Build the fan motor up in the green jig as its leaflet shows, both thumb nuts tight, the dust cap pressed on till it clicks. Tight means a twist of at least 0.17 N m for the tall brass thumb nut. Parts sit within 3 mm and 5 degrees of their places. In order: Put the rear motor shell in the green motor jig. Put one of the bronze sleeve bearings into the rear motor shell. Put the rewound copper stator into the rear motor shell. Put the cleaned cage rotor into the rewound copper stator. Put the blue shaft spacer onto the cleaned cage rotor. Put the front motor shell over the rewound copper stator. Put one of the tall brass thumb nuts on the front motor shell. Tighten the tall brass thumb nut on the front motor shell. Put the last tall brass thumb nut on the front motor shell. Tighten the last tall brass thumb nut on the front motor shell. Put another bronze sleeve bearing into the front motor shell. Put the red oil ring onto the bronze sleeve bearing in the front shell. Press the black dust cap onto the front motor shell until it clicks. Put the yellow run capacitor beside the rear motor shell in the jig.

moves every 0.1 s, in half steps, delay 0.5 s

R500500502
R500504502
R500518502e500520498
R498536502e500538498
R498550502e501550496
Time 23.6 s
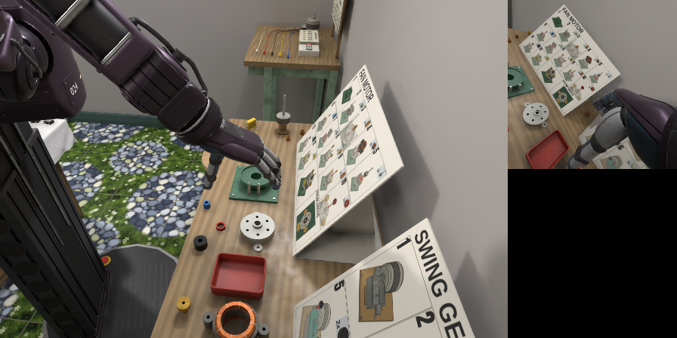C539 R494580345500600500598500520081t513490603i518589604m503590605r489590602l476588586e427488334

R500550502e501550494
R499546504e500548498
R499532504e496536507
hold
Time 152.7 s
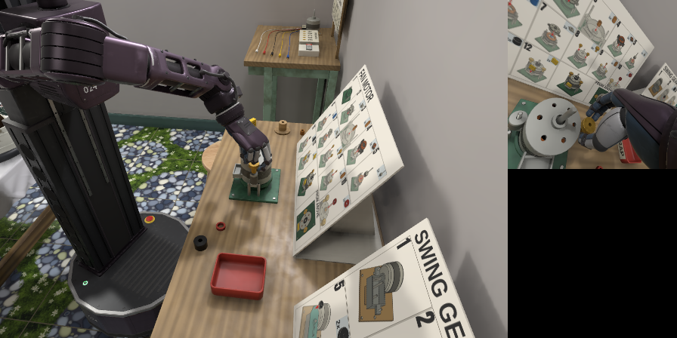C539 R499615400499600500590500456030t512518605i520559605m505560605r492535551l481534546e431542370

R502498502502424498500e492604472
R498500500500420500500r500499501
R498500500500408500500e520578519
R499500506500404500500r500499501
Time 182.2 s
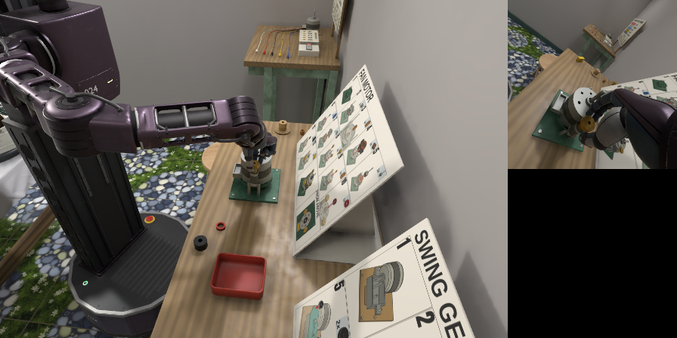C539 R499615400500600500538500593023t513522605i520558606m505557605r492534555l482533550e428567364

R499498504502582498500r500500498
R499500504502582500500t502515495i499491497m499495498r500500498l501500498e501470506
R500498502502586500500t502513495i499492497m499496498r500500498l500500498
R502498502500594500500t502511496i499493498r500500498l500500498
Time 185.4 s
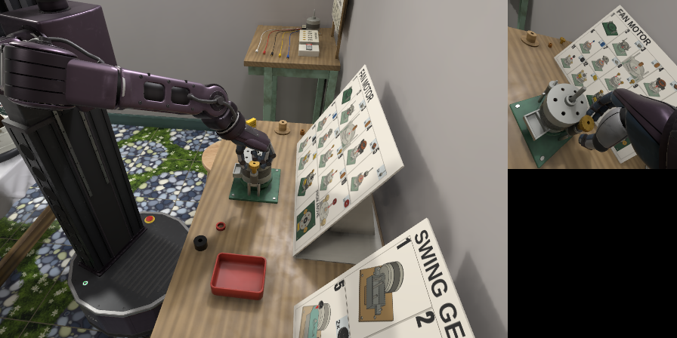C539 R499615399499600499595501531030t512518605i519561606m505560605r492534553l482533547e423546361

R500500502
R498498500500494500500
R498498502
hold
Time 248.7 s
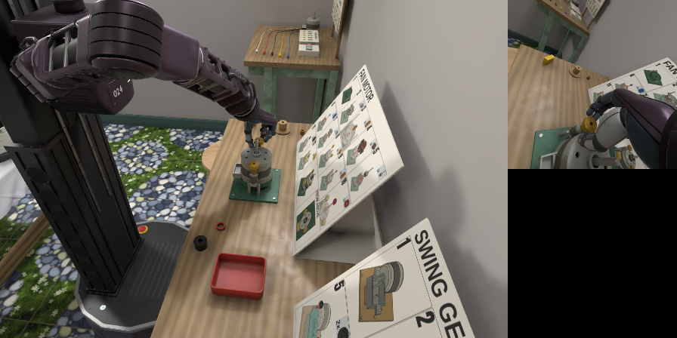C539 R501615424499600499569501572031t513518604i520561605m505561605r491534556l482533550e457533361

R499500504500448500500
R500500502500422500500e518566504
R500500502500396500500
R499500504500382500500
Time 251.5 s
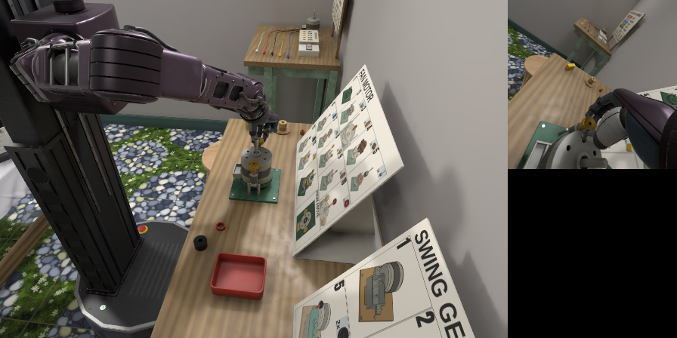C539 R502615424500600500548500588017t512525604i520555604m505554604r492534550l482533545e456540356

R502498500498596498500t503508498
R502498502498608498500t502510497i499494498m500496498r500501499l500501500
R502500502500614498500t502512496m500495498e543504565
R502500502500616500500t502513496e544468598
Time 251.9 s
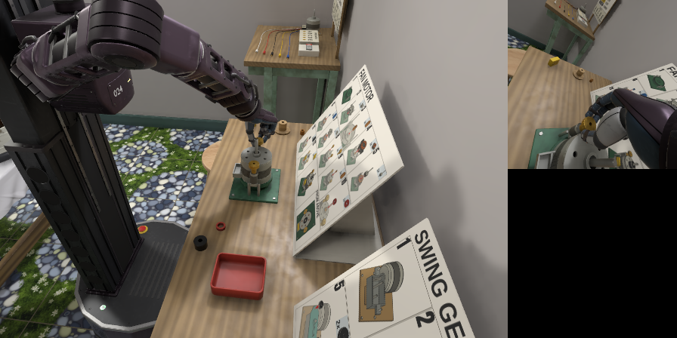C539 R501615424499600499572501570018t511525604i520555605m505555605r492535548l482534543e457530363

R500498500498582500500t502516495i499493498m500495498e528458584
R500498500498538500500t502517495
R500498500t503518495i499491498m499493498
hold
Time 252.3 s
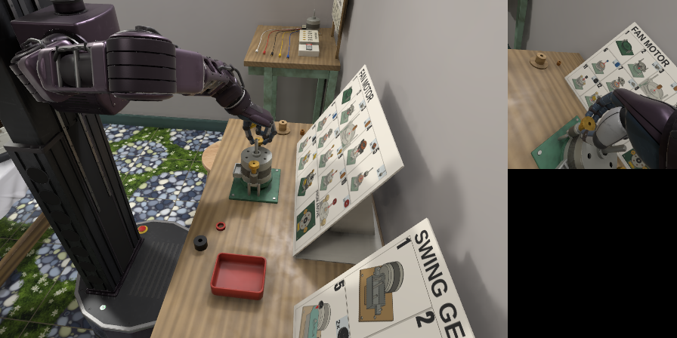C539 R502615424499600499598501520018t513524604i520555605m505555605r492536547l482535543e460542361

R500498500t503516495i499492498m500494498
R500498500498498500500t502510497i499495498m500497498
R500498500498492500500t500502500i500499500m500500499
R500500500500474500500t500499500i500502500m500502500
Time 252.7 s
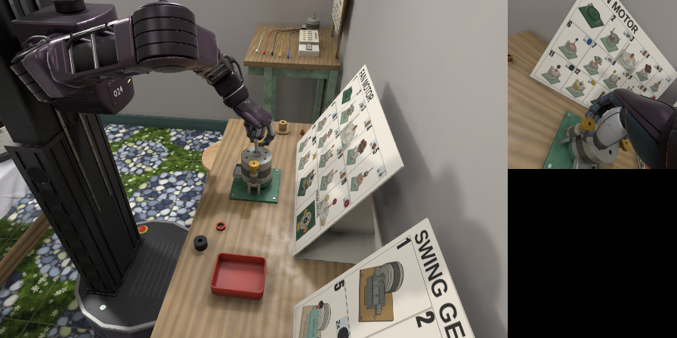C539 R502615424500600500593500464017t512525604i520554605m505554604r492536547l482535543e466537375

R500500500500436500500t499497500i500504500m500504501e476496452
R500500502500402502500t500497500i500505500m500505501
R498498502500386502500t500497499e456518412
R498500502502390500500m500502500r500500501l500500501e460530422
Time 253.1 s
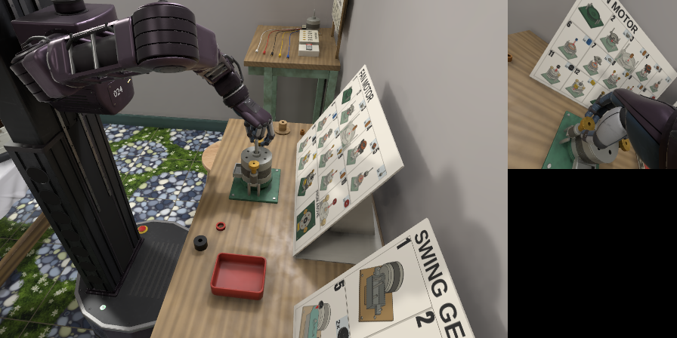C539 R502615424500600500594500465018t512524604i520554605m505554604r492536547l482535543e466537375

R498500500502412500500t500498500m500501500l500498502
R498500502502430500500m500501500r500498505l500499502
R497498505500440500500r500499503l501499504
R499498504500444500500i499501500r500497504e498480508
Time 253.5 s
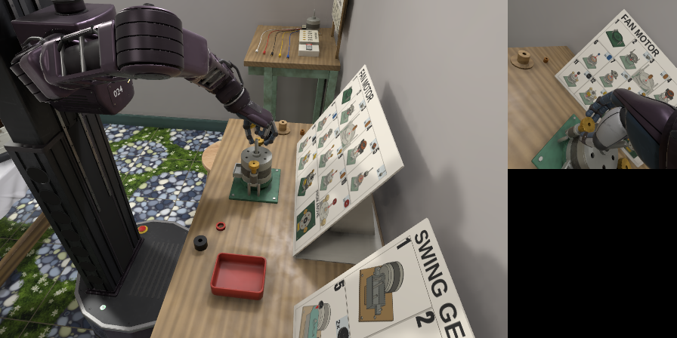C539 R502615424500600499600500502024t512521605i520558605m505557605r492536547l482535543e462536367

R502498500500448498500m500501500r500498503l500500502e499520487
R502500500502448500500l500500501
R498500500502446500500l500500501
R497500503500444500500r500501501
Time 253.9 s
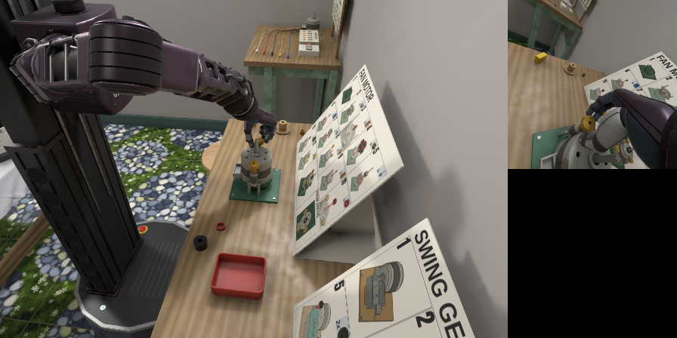C539 R502615424499600499575501566029t512518604i521560605m505560605r492535550l481534545e456538358

R497500503498426500500l500500501
R499500504500404500500r500501501l500500501
R500500502502386500500e543556548
R500500502502386500500r500500501
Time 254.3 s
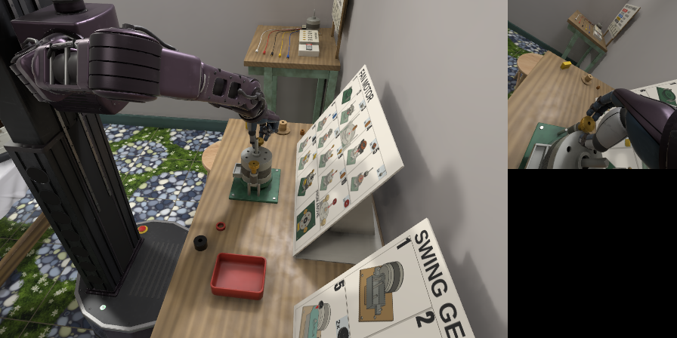C539 R502615424500600499551501586030t512518604i520561605m505561605r492533553l482534548e456540356

R497498503500420500500
R497498503500462500500l500499501
R498498502
hold
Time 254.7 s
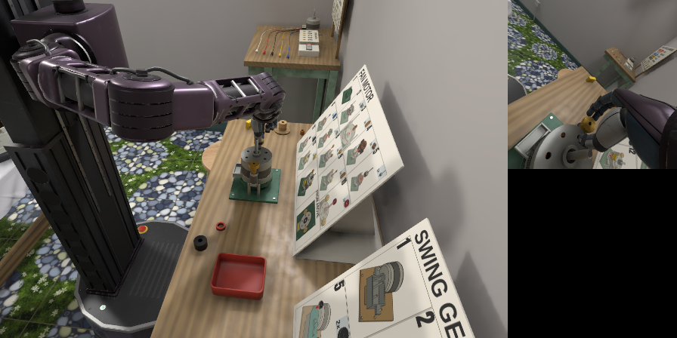C539 R502615424500600500493500600030t512518604i520561605m505561605r492533555l482534549e459555355

hold
hold
R500500502498502500500t501504500i500497500m500497500
R498500502498504500500t501505500i500495500m500495500
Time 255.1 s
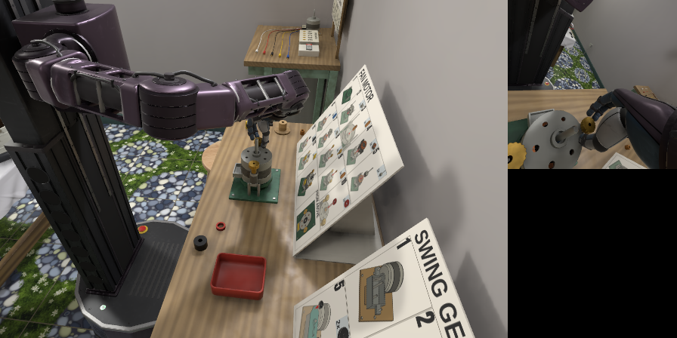C539 R502615424499600501449499586030t512518604i520561605m505561605r492533555l482533550e466560365

R498498502498508500500
R498498502500516500500t500504500i500498500m500498500
R500498502500550500500t501516495i499492498m500493497r500501498l501500499e477486464
R500500502500588498500t503526490i499487496m500488495r500500497l501500498
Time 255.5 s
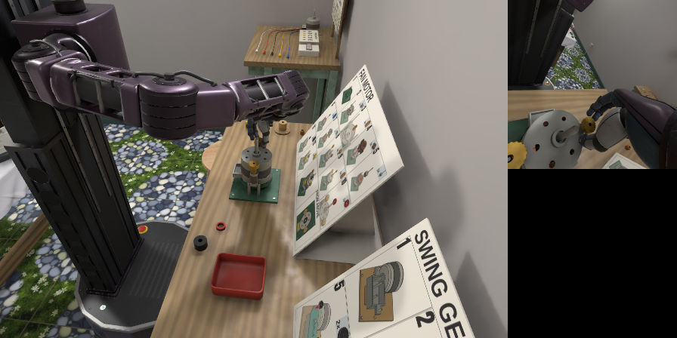C539 R502615424500600500449499586030t512518604i520561605m505561605r492533555l482533550e466560365

R498498502498608498500t502519493i499491497m500492497e455452443
R498498502500610498500t503520493i499488496m500491497r500500498l501500498
R497498503500592500500m500490497r500500498l501500498e476424489
R497498503502570498500r500500498
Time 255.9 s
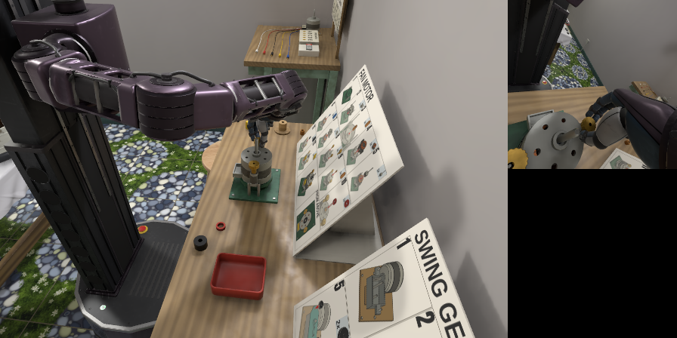C539 R502615424500600500457500590021t513523604i520556605m505557605r492533555l482533550e465560364

R499498504500558500500t503517494i498491497m499492497r500500498l500500498
R498498502500554500500t503513496i498494498m499495498r500500498l500500498e498434528
R495500503500558502500t503509498i498496499m499497499r500500498e499488504
R497500503500566502500t502506498i499496499m500498499r500501498l500500498e499548475
